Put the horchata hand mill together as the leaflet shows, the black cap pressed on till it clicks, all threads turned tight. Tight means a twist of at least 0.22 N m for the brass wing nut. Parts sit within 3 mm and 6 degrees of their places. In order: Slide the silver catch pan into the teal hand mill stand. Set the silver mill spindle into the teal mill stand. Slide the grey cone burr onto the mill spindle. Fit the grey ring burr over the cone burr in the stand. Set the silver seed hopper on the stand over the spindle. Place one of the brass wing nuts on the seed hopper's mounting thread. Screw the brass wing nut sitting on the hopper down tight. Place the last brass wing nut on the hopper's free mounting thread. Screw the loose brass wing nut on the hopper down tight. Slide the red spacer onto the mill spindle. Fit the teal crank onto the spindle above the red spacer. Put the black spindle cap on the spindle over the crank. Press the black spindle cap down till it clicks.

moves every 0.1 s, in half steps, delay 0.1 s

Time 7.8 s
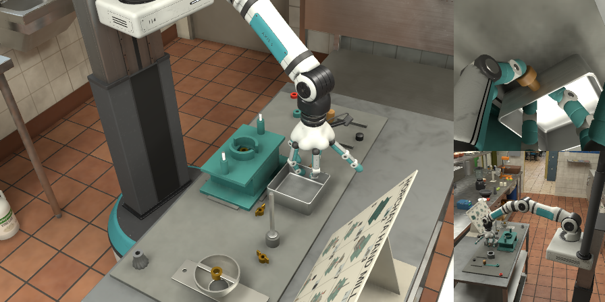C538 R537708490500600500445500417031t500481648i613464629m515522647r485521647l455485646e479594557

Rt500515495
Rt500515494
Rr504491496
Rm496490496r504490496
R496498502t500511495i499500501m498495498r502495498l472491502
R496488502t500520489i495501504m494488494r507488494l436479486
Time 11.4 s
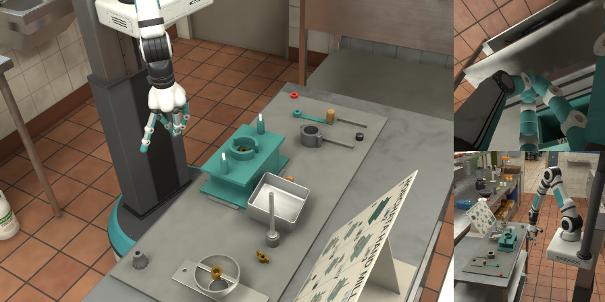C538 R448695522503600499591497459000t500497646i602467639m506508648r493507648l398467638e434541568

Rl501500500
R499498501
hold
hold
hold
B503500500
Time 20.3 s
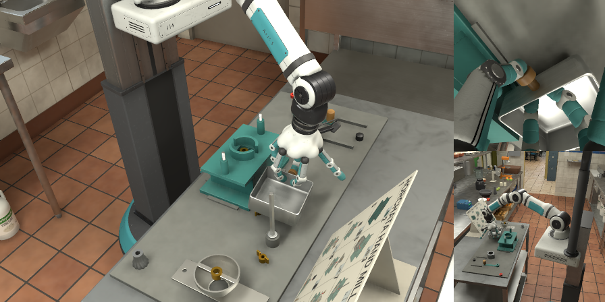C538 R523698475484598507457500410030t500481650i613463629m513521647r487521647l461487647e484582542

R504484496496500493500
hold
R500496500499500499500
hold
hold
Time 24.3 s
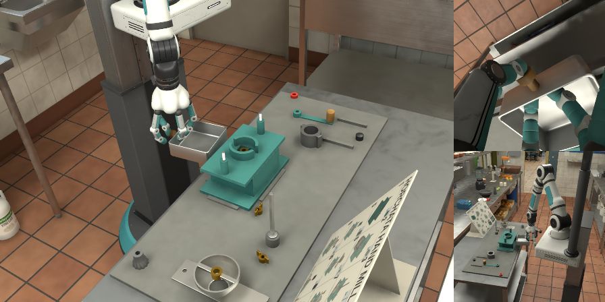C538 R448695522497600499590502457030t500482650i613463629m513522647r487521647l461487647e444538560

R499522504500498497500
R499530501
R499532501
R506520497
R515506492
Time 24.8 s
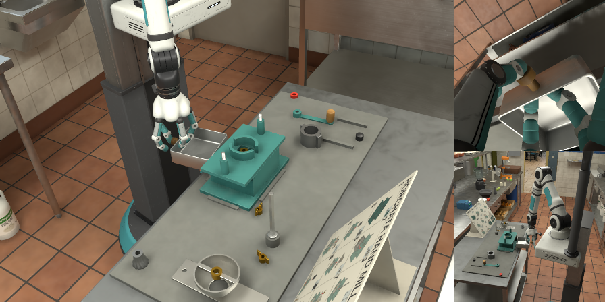C538 R448703522498600499591502458030t500482650i613463629m513522647r487521647l461487647e444543554

R517500491
R512500490
R505498486
R500498486500502500500
R503498497500508500500
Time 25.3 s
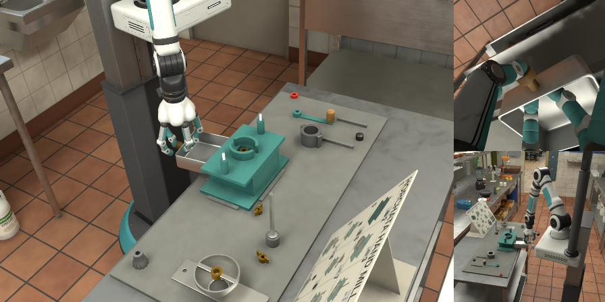C538 R451703518498600499591502458030t500482650i613463629m513522647r487521647l461487647e447544552

R513498507499514499500
R519498509499516499500
R521498506499514499500
R524500501
R528502493501504499500
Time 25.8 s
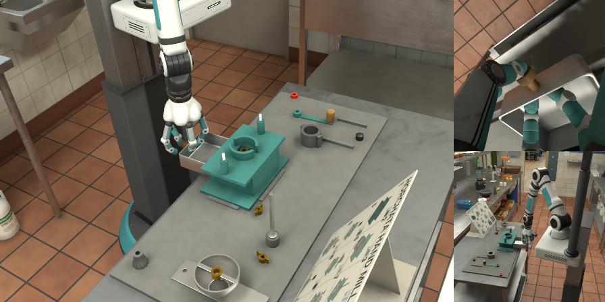C538 R456704519497600499585502448030t500482650i613463629m513521647r488522647l461487647e449545552

R532500489
R532498486
R532498483
R528498485499500499500
R521498487
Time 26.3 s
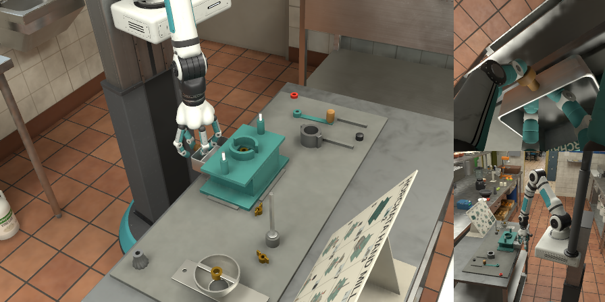C538 R464704515497600500584502447030t500482650i613463629m513522647r487521647l461487647e454547552

R514500491
R507498496
hold
hold
hold
R499500501500500500500t500507497m498495498r501495498
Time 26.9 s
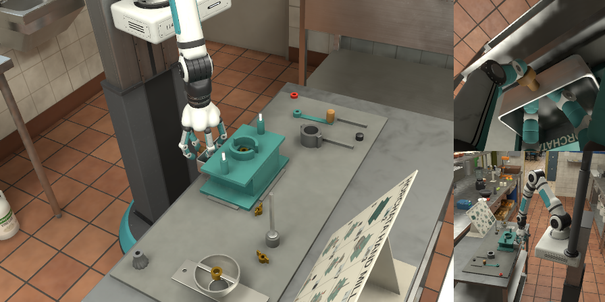C538 R467704513498600500585502447030t500482650i613463629m513522647r487521647l461487647e456548551

R499502501t500500501m500499500r501500500
Rt500499500m500501500r500501500
Rm501501500r499501500
Rt500500499
Rt500499499m501501500r498501500l496499501
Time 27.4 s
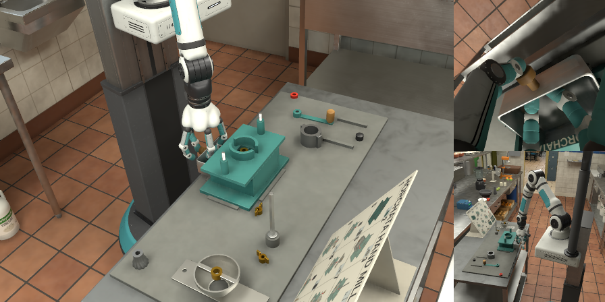C538 R467705513497600500585502447033t500480651i613463629m513523647r487523647l461487647e456548551

Rt500496497m504503499r496503499l464488502
Rt500491496m506505499r494504499l448483496
Rt500490497m507506500r493506500l447483490
R499496501t500490499m507508500r493508500l463488485
R499486501t500490500m507509500r493509500l477493487
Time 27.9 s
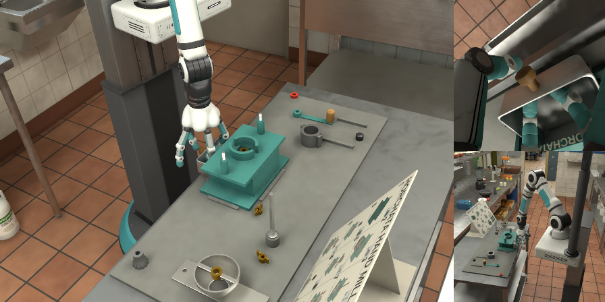C538 R467705513498600500585502447047t500472647i613463629m519528647r481527646l414472646e456548551

R496474502t500490500m507509500r493509500l488496491
R482462505499500499500t500490500m507509500r493509500l491497493
R464456510498500496500m505506500
R437470515500502494500m502502500r498503500
R420496518498502493500r500499500l496499496
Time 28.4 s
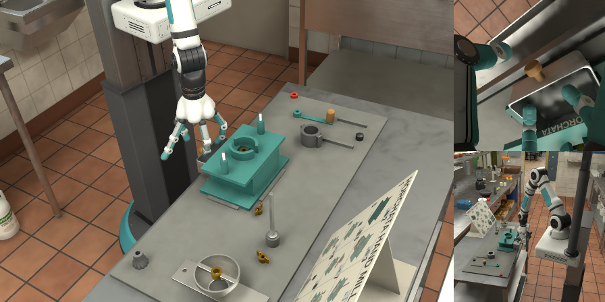C538 R464697514499600499585500447078t500457647i613463629m528540647r472539647l391465633e452542556

R431526515498500493500m499498500r501498500
R456542509l497499497
R493540496m498497500r502498500
R524528484r502498500
R540512475m498497500r502497500
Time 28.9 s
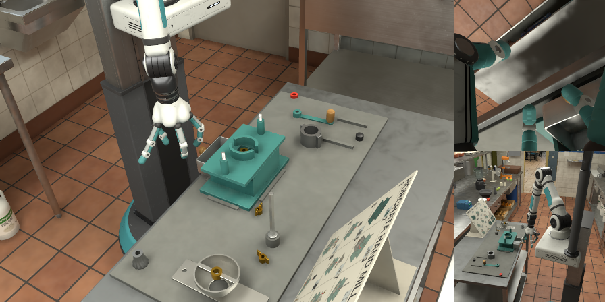C538 R450703516504600498584496446077t500456647i613463629m528539647r472538647l389464631e444545551

R544502473
R539500476499502499500m499500500
R531498482
R521498487m499501500
R514498491500500500500
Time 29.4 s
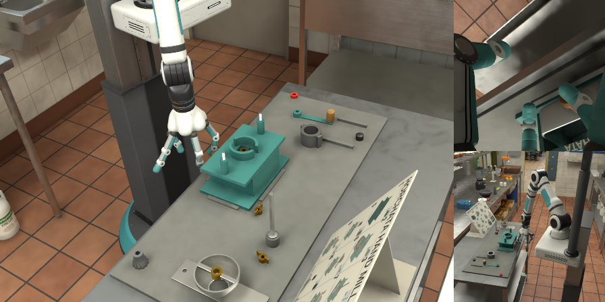C538 R461705510504600498584496446072t500456647i613463629m526535646r474536647l388464630e450548549

hold
Rm499502501
Rm499502501
Rm499502500
hold
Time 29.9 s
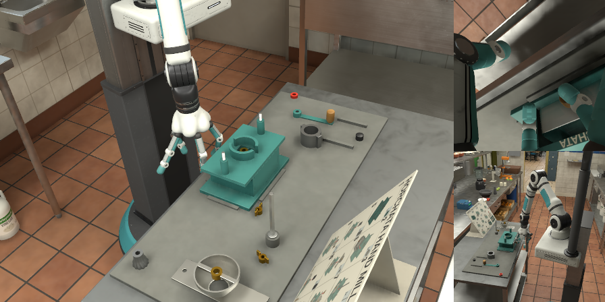C538 R463705508504600498584496446072t500456647i613463629m525535647r474536647l388464630e451549549

R501498499
R503498497m500502500
R503498497
hold
hold
Rm500505501
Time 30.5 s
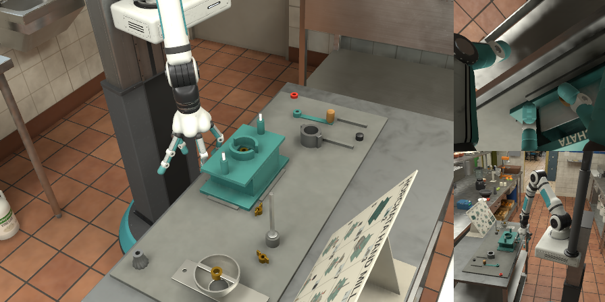C538 R463705508504600498584496446071t500456647i613463629m526534646r474536647l388464630e451549549

R499500501t500503500m499501501r501499500l499500499
R493496504t500506500m497497501r503496500
R486490509t500509500m495494500r505493500
R482474513t500510500m493491500r506491500l498499498
R481456515t500511500m493491500r507491500
R485446510t500506500r507491500
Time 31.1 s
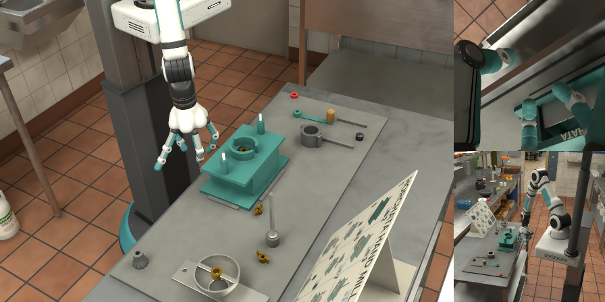C538 R461701510504600498584496446052t500467647i613463629m520528647r479528647l389464631e450547551

R492444506t500506500m497495500r503496500
R497456503t500502499m499498499r500499499
R499474501t500507497i499501501m496495498r502497498l501500500
R499488501t500501500i500501500m499498500r501499500l499500499
Rt500502499m498498499r501498499l499500499
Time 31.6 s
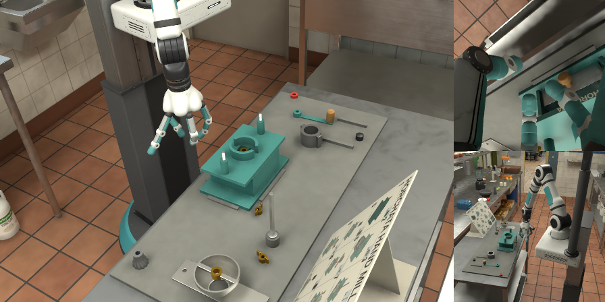C538 R459690510504600498584496446035t500476645i612464630m515520646r484522646l389464631e447539559

Rt500506497i499500501m496495497r504495498l500501500
Rt500499501i504498496m500501501r501499501l497499497
Ri504498496 B500499500
Ri502499497m502503502l496498496 B502492500
Rl496499496 B506480500
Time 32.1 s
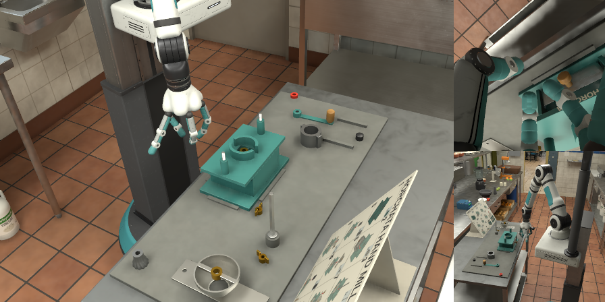C538 R459690510503600498584496446033t500476646i613463629m514520647r485520647l390464632e447538560

Rl497499497 B511467500
B515455500
Ri500500501 B517447500
B517445500
Ri500500501 B517446500
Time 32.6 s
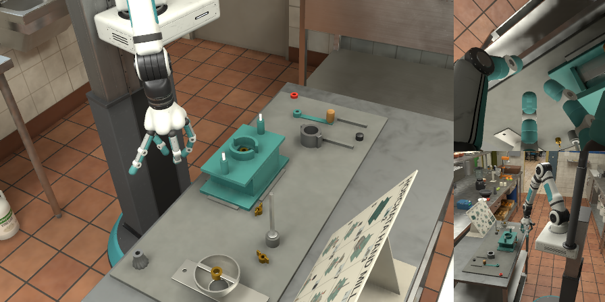C538 R448690489504600498584496446034t500475647i613463629m515521647r485520647l389464631e437538541

B515452500
B512461500
Ri501500499 B509472500
B505486500
hold
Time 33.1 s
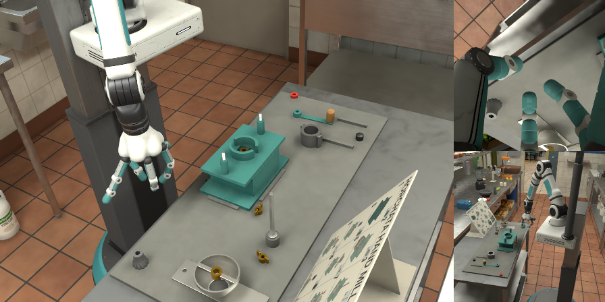C538 R438690468504600498584496446034t500475647i611464631m515521647r485520647l389464631e426538519

Ri502499498
hold
hold
hold
hold
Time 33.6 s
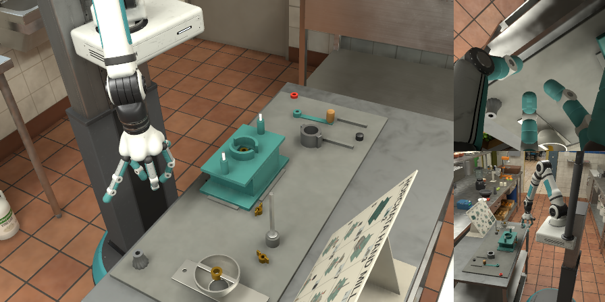C538 R438690469503600498584496446034t500475647i613463629m515521647r485520647l389464631e426538518

hold
hold
R507490498500502500500
R517480494500506500500
R533468485500512500500
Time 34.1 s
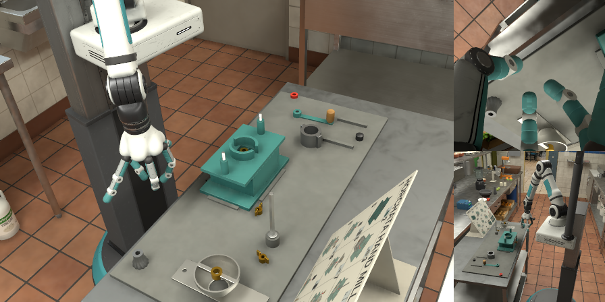C538 R440689468503600498583496445034t500475647i613463629m515521647r485520647l388464631e426538518

R550456476501518501500
R567446467501522501500
R577444462501522501500
R582450459501522501500
R586456457501522499500
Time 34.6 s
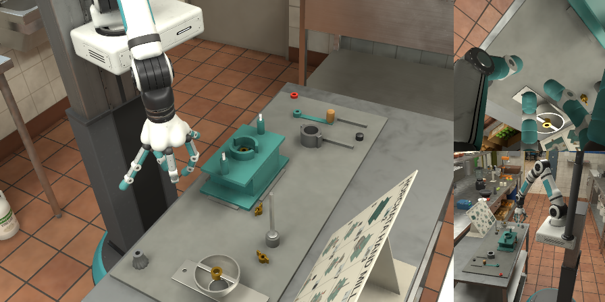C538 R457676460501600499572498430034t500475647i613463629m515521647r485520647l388464630e432536523

R588462456501522499500
R589468455500520500500
R592476454500518500500
R592480454500516500500
R592486454500516500500
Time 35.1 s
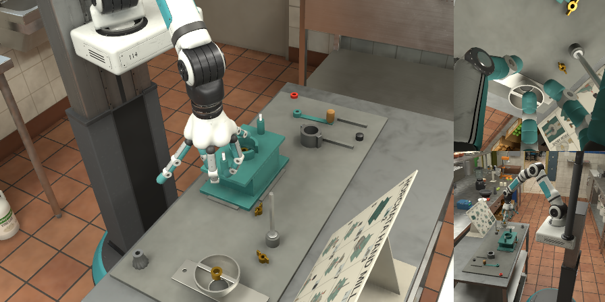C538 R482668447501600500557499418034t500475647i613463629m515521647r485520647l388464630e442542519

R592494457500516500500
R585506465500512500500
R573516472500510500500
R548518484
R525516493
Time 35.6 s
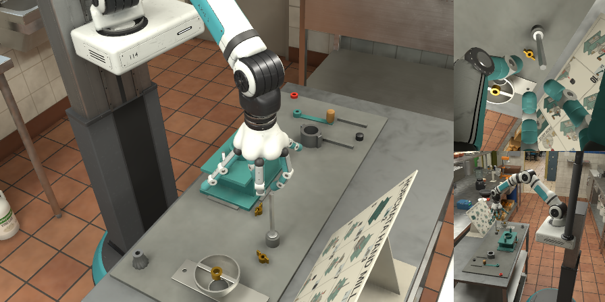C538 R505669437499600500546501411034t500475647i613463629m515521647r485520647l388464630e454556511

R507508498
hold
hold
R499510501t500502500m499498500r501498500l499499499
R501524501499502499500t500506500m497495500r503495500
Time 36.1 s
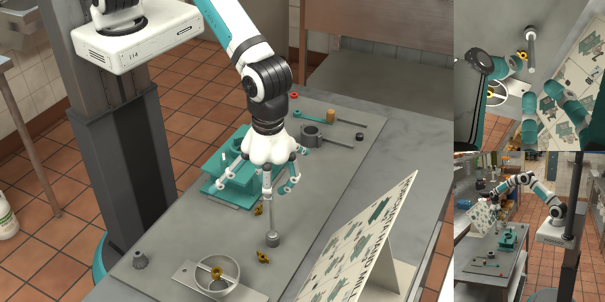C538 R507671436500600500546500411034t500475647i613463629m515521647r485520647l389464631e456559510

R501538501
R500548503501502499500t500506500m497495500r504495500l499500499
R499542504t500506500m496495500r504495500
R500528503t500506500m496495500r504495500
R500512503t500506499m496495499r504495499
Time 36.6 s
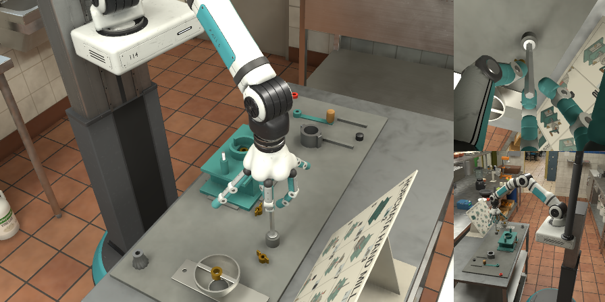C538 R508682437500600500545500411018t500484647i613463629m510514647r490514647l389464631e458564507

Rt500506499m496495499r504495499
Rt500505500m496495500r504495500
R497498500t500499500m497496500r500499500
Rt500504497i499500501m497497497r503496497
Rt500513491i497501503m494491492r507490492l501500501
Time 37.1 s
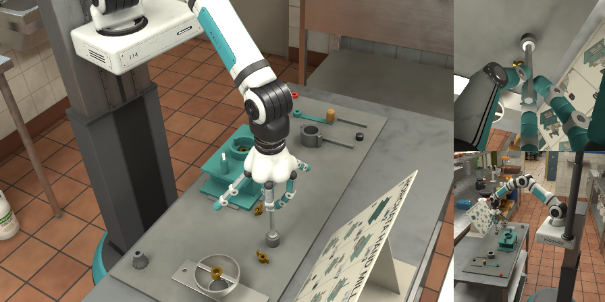C538 R508683437500600500545500411008t500487647i613463629m507509648r492510648l389464631e459564507

Rt500517490i493502506m493490491r509489491l504501504
Rt500515491i492503507l507502506
Rm493491493l507503506
R499494501i494502505l506502505
R499486501i494502505l505502504
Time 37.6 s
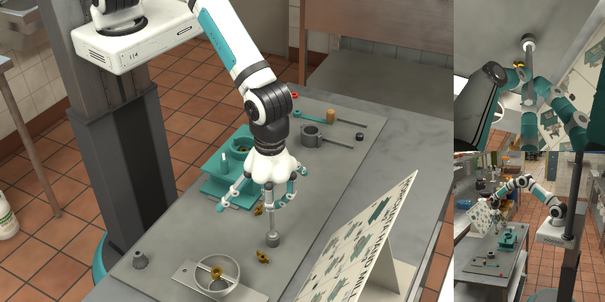C538 R508683437500600500545500411006t500490646i605466636m506508646r493509647l396466637e459565507

R497474503
R496454507
R495438517
R489438544
R483444571t500516490m492489492r509487490l501500500
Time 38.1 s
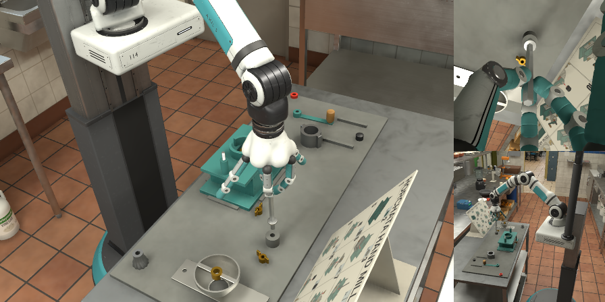C538 R508673439501600500545500411006t500490646i600468640m506508646r493509646l400468640e457559510

R480452586t500518488m491488490r511486489
R479458590500500500500t500519487m490486489r512484488
R478460591l504501502
R478462591m490487490l506502503
R478464591l506502503
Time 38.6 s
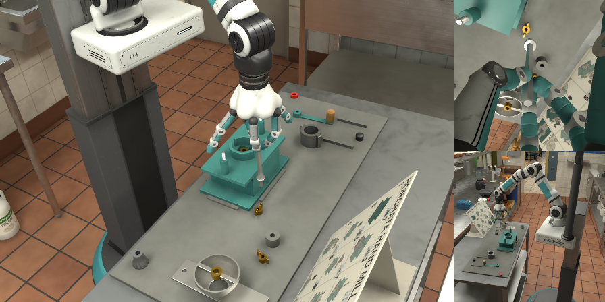C538 R502661463501600499545499411005t500490646i600468640m506508646r493509647l403468641e450540527

R476466593l505502503
R476468593r512484487l505502502
R478472591
R480482580
R482496563
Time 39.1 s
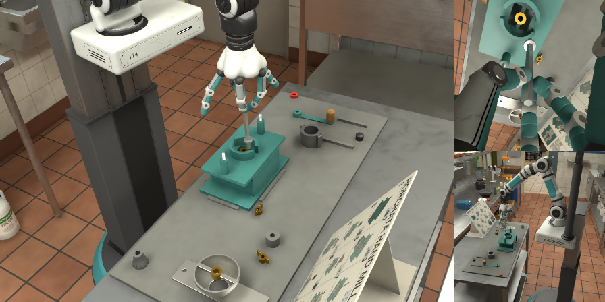C538 R497653489501600499545499411005t500490646i600468640m506508646r493509646l411471645e440528544

R488510536
R493516513
R496512502
hold
R497496500500498500500
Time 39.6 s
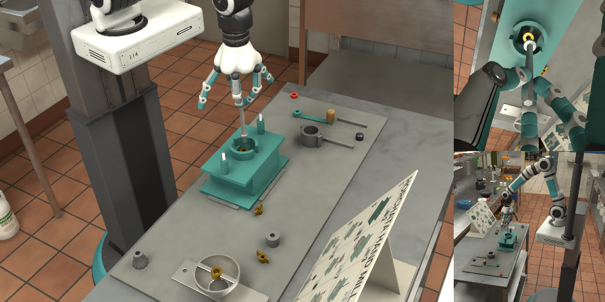C538 R495656495500600500545500411005t500490646i600468640m506508646r493509646l411471645e438526549

R497496500
R497498500
R496508499500496500500
R494516497500492500500
R491522497500490500500
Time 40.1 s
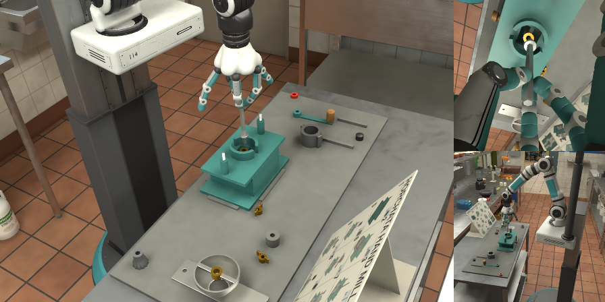C538 R495657495500600500548500412005t500490646i600468640m506508646r493509646l411471645e438527548

R491524497499492499500
R494520500499494499500
R496514502500498500500m489488490
hold
hold
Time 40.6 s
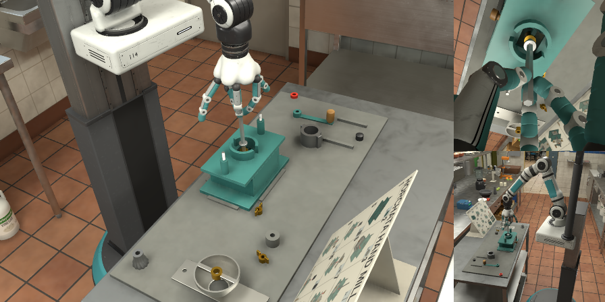C538 R494663495500600499552499415005t500490646i600468640m506508646r493509646l411471645e441528545

hold
R499510501t500514491m492491493r509487491
R500520503499500501500t500505497m497497498r503496497
R501518501497500503500t500499500m500501500r500501500
R501512501497500503500
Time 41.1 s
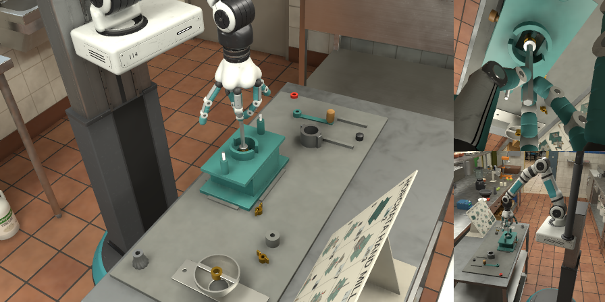C538 R494666495499600499552499415007t500489646i600468640m506509646r493510647l411471645e443529544

R499508501m500500499r500500499
Rt500500499m501500499r500500499
Rt500497500i502499499m502503500r498503500l497499499
Rt500492500i505498496m505507500r496506500l490497495
Rt500489501i508497493m506509501r494509500l487496492
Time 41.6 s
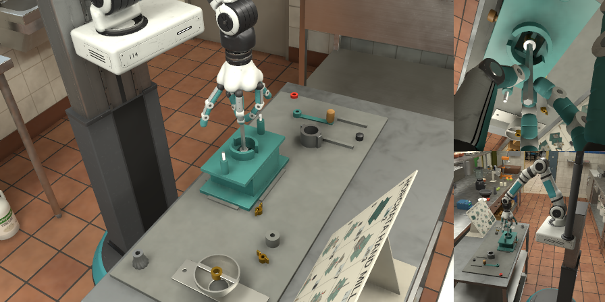C538 R495667495498600498552499415012t500486646i601467639m508511646r491512647l410471644e444530543

Rt500488501i508498494m507510501r494509500l487496492
R497488500t500489500m507510501r493509500l489496492
R497472500t500491500m506508500r494508500l492497494
R493450496t500494500i504499497l493498495
R484436488i504499497l495498496
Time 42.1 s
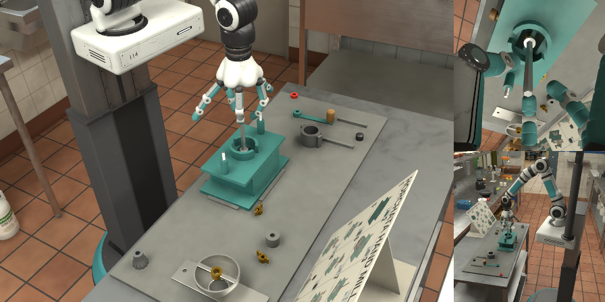C538 R495663495498600498552499415044t500469646i607465634m517524646r482524646l393465634e443529545

R462452459500504500500i504498496l496499497
R441476431500506500500i504498496l498499498
R432490417501506501500
R429494417500508500500
R429498420500510500500
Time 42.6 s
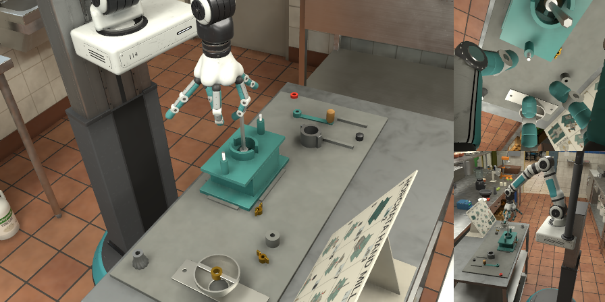C538 R482654480498600499549500413049t500468647i612464630m519526646r481526646l388463630e436527544

R429504420500510500500
R432514420499514499500i501500499
R435526423499518499500
R440542427500518500500
R440556433500518500500
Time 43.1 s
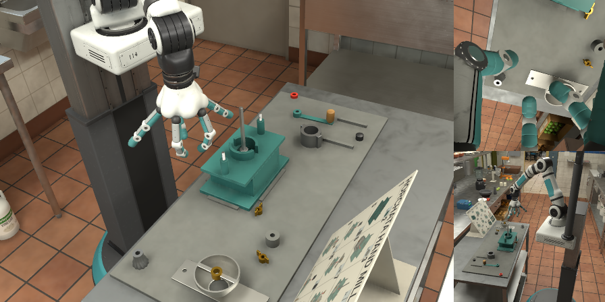C538 R464659458500600499537500407049t500468647i611464631m519526646r481526646l388463629e432531532

R443562438500514500500
R443564444499510499500
R443568447499508499500
R443568447
R443570447499504501500
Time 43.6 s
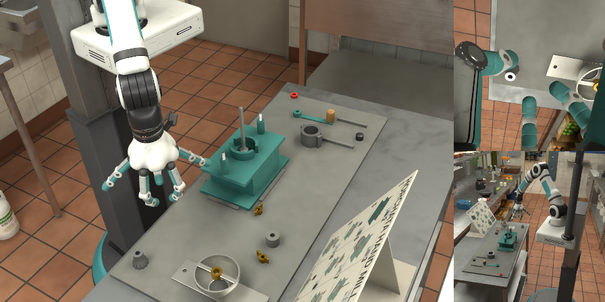C538 R448677441500600500526500403049t500468647i611464631m519526646r481526646l388463629e430542514

R446570449
R450562454497502500500
R456552462499502499500
R469536474500502500500
R481522485499502501500
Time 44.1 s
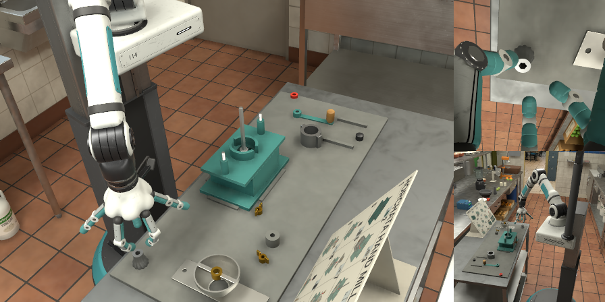C538 R435694428501600501524500403049t500468647i611464631m519526646r481526646l388463629e425557499

R493508493
hold
R500496503
hold
hold
